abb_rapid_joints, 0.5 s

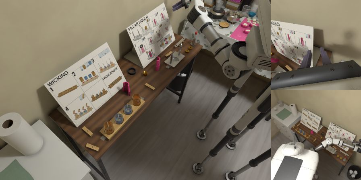R joints 40 106 106 61 119 102 -105, 645 -575 231, 78 16 -60, 20 -98 -1, 30. Torso joints 631. Base. Camera 528 782 961, 18 -58 -79, -96 -30 0
MoveAbsJ [40.0,106.4,105.6,60.8,118.6,102.2,-105.4], vmax, fine, tool0;
g_MoveTo 30.2;
Set_torso [630.7];
Set_base [0.0,0.0,0.0];

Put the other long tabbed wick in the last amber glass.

MoveAbsJ [47.3,97.9,109.5,49.9,122.8,96.3,-107.0], vmax, fine, tool0;
Set_base [0.1,-0.1,0.0];
